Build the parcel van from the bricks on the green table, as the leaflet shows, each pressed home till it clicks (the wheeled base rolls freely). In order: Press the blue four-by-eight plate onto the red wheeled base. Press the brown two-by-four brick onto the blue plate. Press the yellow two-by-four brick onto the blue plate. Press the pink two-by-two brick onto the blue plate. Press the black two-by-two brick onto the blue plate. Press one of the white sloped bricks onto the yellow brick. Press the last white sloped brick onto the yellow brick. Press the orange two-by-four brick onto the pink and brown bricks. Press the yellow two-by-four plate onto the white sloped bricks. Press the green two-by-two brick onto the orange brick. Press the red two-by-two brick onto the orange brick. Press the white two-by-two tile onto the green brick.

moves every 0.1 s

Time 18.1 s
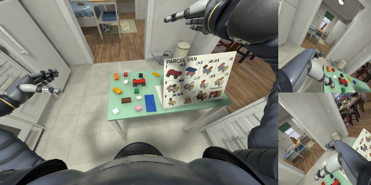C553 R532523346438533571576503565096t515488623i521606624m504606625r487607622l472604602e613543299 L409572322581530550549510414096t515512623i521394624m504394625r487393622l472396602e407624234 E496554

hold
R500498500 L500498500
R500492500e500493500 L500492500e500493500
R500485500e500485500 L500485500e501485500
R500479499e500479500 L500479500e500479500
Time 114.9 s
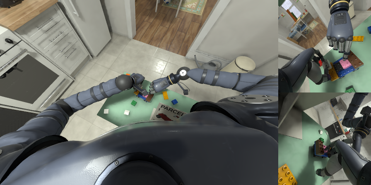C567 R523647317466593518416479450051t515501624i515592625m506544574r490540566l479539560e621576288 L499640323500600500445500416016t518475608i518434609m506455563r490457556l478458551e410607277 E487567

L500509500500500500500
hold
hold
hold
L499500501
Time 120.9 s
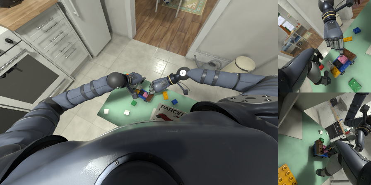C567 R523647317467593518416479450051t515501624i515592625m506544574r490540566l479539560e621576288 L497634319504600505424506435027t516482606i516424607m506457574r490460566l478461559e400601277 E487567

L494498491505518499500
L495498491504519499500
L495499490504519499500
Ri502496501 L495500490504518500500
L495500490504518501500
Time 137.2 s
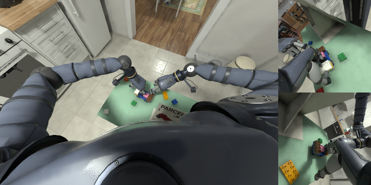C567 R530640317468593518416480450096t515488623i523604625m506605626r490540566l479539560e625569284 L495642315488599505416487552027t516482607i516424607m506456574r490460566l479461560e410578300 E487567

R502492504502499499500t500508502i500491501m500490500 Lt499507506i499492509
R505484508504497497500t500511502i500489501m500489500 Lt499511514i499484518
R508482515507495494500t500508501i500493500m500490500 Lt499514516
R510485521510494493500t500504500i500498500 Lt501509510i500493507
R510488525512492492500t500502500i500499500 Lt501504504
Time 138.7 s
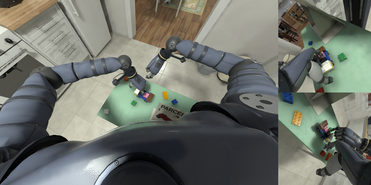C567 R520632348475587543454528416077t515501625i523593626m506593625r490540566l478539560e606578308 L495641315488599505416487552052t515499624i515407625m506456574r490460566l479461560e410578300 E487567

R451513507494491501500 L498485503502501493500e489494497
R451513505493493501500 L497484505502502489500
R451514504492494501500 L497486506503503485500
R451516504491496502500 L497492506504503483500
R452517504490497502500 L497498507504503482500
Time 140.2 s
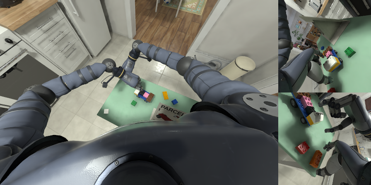C567 R476650352465593512468500405077t515501625i523593626m506593625r490540566l478539560e557591323 L495640321534593514421520558052t515499624i515407625m506456574r490460566l479461560e398588287 E487567

R501517501 L502513500
R501518501 L502514500501501500500
R500515500 L501511499
R500508499 L500508499500500500500
L500507500
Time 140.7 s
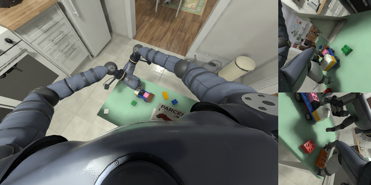C567 R476657352464593512468500405077t515501625i523593626m506593625r490540566l478539560e555593322 L495646321534593514422520559052t515499624i515407625m506456574r490460566l479461560e399591286 E487567

R500500500 L500506500
L500505500
L500504500
L500504500e500498501
L500504500
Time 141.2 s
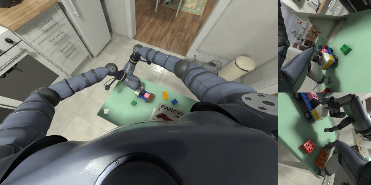C567 R476658352464593512468500405077t515501625i523593626m506593625r490540566l478539560e554594322 L495648321535593514422520559053t515499624i514405625m506456574r490459566l479461560e400592286 E487567

Li501504501
hold
Rt500503500i500498500m500496501 Li501506501
Rt500511500i500490500m500488501
Rt500511500m500488500 Li502507501
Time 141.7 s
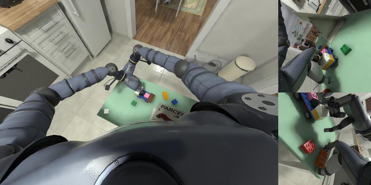C567 R476658352464593512468500405064t515507625i523587626m506586626r490540566l478539560e554594322 L495648321535593514422521559053t515499624i514405625m506456574r490460566l479461560e400592286 E487567

Rt500510500i500491500m500489500
Rt500499499i500503499m500499499
Rt500517499i500495500m500492498r500500499l501500499 Li502507502
Rt502536494i499486499m500484496r500500497l501500497
Rt503547487i499478497m500477493
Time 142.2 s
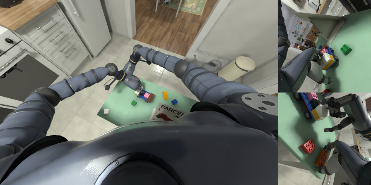C567 R476658352464593512468500405058t516511625i523584626m506584625r490540564l479539558e554594322 L495648321535593514422521559053t515499624i515407626m506456574r490460566l479461560e400592286 E487567

Rm500476493r500500497l501500497 Li502507501
Rt503546485i498476496m499473492r500500497l500500498
Rl500500498 Li502507501
Rr500500497l500500498
hold
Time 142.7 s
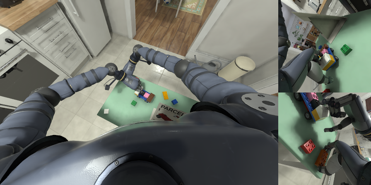C567 R476658352464593512468500405057t516512624i523584626m506583625r490540560l479540554e554594322 L495648321535593514422521559052t515499624i515408626m506456574r490460566l479461560e400592286 E487567

R500499501t503542489i499479497m500475494r500501497l500501498
R500491501t503539490i499480497m500477494l500501498 Li501507500
R502482502500500499500t502536491i499482498m500478495l500501498
R510475505498500495500t502533493i499484498m499481496r499501498
R519473509496499490500t501530494i499486498m499482496l500501499
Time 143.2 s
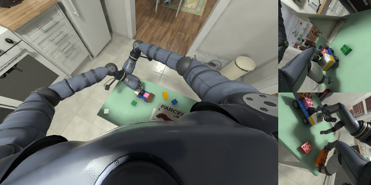C567 R479649354469594510468500405057t516511625i524584626m506583625r490541557l478541552e556591324 L495648321535593513422521559051t515499624i515409625m506456574r490460566l479461560e400592286 E487567

R526473510496500485500t501529494r500501499l500501499
R532474508497502483500t501531494r500502499
R537474502499504483500t502537492i499483498m500479495e520479510 Li502505501
R539472496501505484500t503543488i499479497m500476493
R538470489503507486500t503545487i499478497m500475493
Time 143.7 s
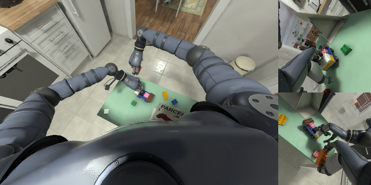C567 R498634355498600510464509407057t516511624i524583625m506583625r490543556l478542551e565580329 L495648321535593513422521559052t515499624i515408625m506456574r490460566l479461560e400592286 E487567

R536470482505508489500
R533471475506509492500t503544487i498479497
R530471470507510496500
R526473464508510500500t503541489i498481497m499477494
R523477459509510503500t503539490i498482498m499478495
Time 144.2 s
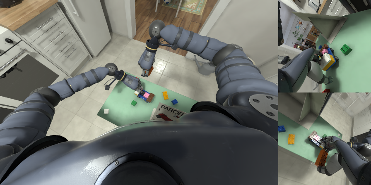C567 R515619339510597523449525418057t516511624i524583625m506583625r490543556l478542551e589574323 L495648321535593513422521559052t515499624i515408625m506456574r490460566l479461560e400592286 E487567

R518483454509508507500t502537491i499483498m499479495
R513490451507506511500t502535492i499484498m499480495e545492469
R507502452504504515500m500481495
R502515456501500517500t502534493i499485499
R498527465498496517500m500481496 Li501505501
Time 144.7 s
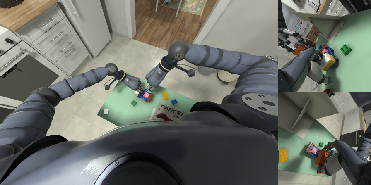C567 R519620314489594532438518424057t516511624i524583625m507583625r490543556l478542551e612572306 L495648321535593514422521559052t515499624i515408625m506456574r490460566l479461560e400592286 E487567

R494535475495494516500i499485498
R493540485493492513500
R493539492494492509500t502537492i498483498m499479495
R495530497496495505500t503539491i498482498
R498520499498498502500t503540490m499478494
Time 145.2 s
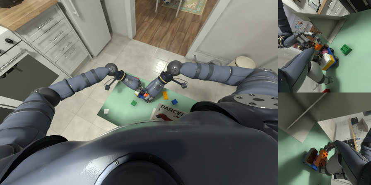C567 R515638308469593521445501416057t516511624i523583625m506583626r490543556l478542551e614579297 L495648321535593513422521559052t515499624i515407625m506456574r490460566l479461560e400592286 E487567

R500511500499499501500
Ri499481497
hold
hold
R501502499501499500500 Li502507501
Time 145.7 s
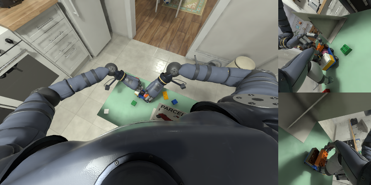C567 R515640308468593521446500416057t516510624i523583625m506583625r490543556l478542551e614580297 L495648321535593513422521559052t515499624i515407625m506456574r490459566l479461560e400592286 E487567

R502504499501498500500
R502506499
R501506500t502539490i499482498m500479495
R500505500
R500503501
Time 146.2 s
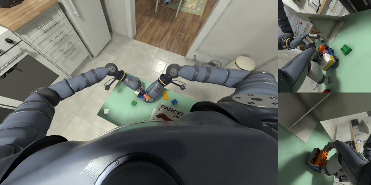C567 R515643307468592521447501415057t516511624i523583625m506583626r490543556l478542551e614581296 L495648321535593513422521559052t515499624i515408625m506456574r490460566l479461560e400592286 E487567

R500502501
R499501501
R499501500
hold
R500500499 Li502506501
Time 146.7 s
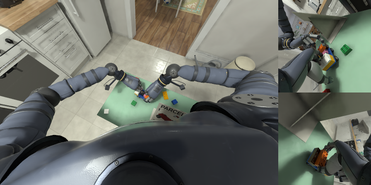C567 R515643307468592521447501415057t515510624i523583625m506583626r490543556l478542551e614581297 L495648321535593513422521559052t515499624i515408625m506456574r490460566l479461560e400592286 E487567

R501500499
Li502506501
R501500500
R501500501
hold
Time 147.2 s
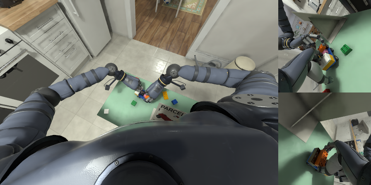C567 R516643307468592521447501415057t515511624i523583625m506583626r490543556l478542551e614581296 L495648321535593514422521559052t515499624i515407626m506456574r490460566l479461560e400592286 E487567

R500501502
hold
R500501501
R500502500
R500505500501500499500
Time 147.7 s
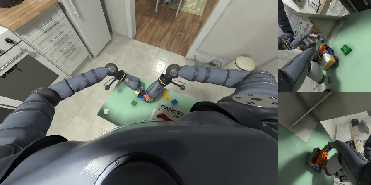C567 R515643307468592521447501415057t515511624i523583625m506583626r490543556l478542551e614581296 L495648321535593514422521559052t515499624i515408626m506456574r490460566l479461560e400592286 E487567

R500508500
R500511500
R500512500
R501512500501500499500
R501513500
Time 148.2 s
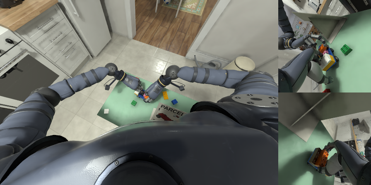C567 R515644307468592523447503415057t514510624i523582625m505582625r490543556l478542551e614582297 L495648321535593514422521559051t515499624i515409626m506456574r490460566l479461560e400592286 E487567

hold
R501511501 Li501504500
R501508501499499499500
R501506501t505541490m500479495
R501506501 Li502503501
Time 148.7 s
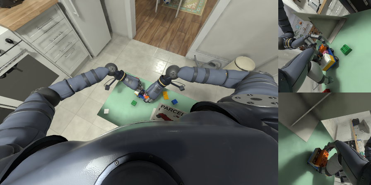C567 R515644307468592523447502415057t514510624i523582625m505582625r490543556l478542551e614581296 L495648321535593514422521559052t515499624i515409625m506456574r490460566l479461560e400592286 E487567

R501506501
hold
hold
hold
R501503501499500500500
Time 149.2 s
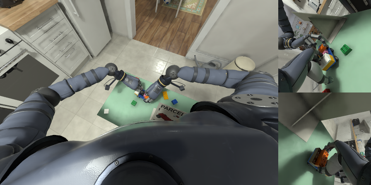C567 R515644307468592522447503415057t514510624i523582625m505582625r490543556l478542551e614581296 L495648321535593514422521559052t515499624i515408626m506456574r490460566l479461560e400592286 E487567

R501501501498500500500
R500501501
hold
R500501501t503540491
hold
Rt502530495i499486499m500484497
Rt501510499i500495500m500494499
Rt500499500i500501500m500501500
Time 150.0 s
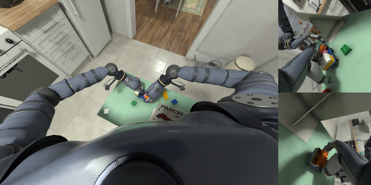C567 R515644307469593521447501415058t514510624i523583626m506583625r490543556l478542551e614581296 L495648321535593514422521559052t515499624i515407625m506456574r490460566l479461560e400592286 E487567

Rt500498500i500502500m500502500
Rt500497500i500503500m500503500
Rt500496500i500504500m500503500 Li502505500
Rt500491500i500510500m500510500r500498504l500498504
Rt500494500i500507500m500507500l500499503 Li502506500
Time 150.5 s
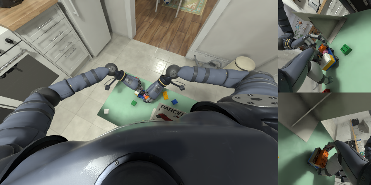C567 R516644307468593521447501415071t514504624i523590626m506589626r490543556l478541552e614581296 L495648321535593514422521559052t515499624i515407625m506456574r490460566l479461560e400592286 E487567

Rt501497500i500502500m501503500r500498507l501498506
Rt501501500r500500504l501500503
R500499500r500500504l500500503
R500491500r500500502l500500502 Li502505501
R500482501r500500502 L499503500
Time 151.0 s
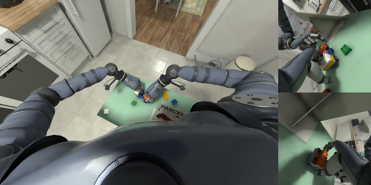C567 R515643307468593521447501415076t515501624i523592626m507592626r490541564l478540558e614581296 L495648321535593514422521559052t515499624i515408625m506456574r490460566l479461560e400592286 E487567

R502472501r500500502 L499495500i501505502
R507464500499501501500l501500501 L500484501t500497500i501505501
R519463498497504502500r500499501 L504470505501498501500t500492495i499500500
R532467497496507502500 L510463508501496501500t501487486i499497499
R541472497495509503500 L527472511501491501500t500489484
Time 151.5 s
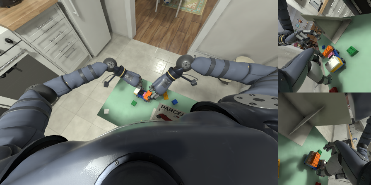C567 R524625306468593520442497418076t515501624i523592626m507592626r490540566l479540559e623568291 L497637323533593515420519557041t516490619i516411626m506456574r490460566l479461560e399587288 E487567

R544476497494509503500 L543487513500485500500t500491488e521496518
R546480498493509503500 L551500508498482499500t499499500i500507497e527501517
R546481498493510503500 L551507501497481499500t500491502i501522494m500500498r500500498l500500498
R546482498494510503500 L550510495495481500500t501497498i500506490m500500501r500501500l501500500
R546483496494510503500e504455461 L548512491494482501500t501500496i501504485m500500501r500500501l500500501
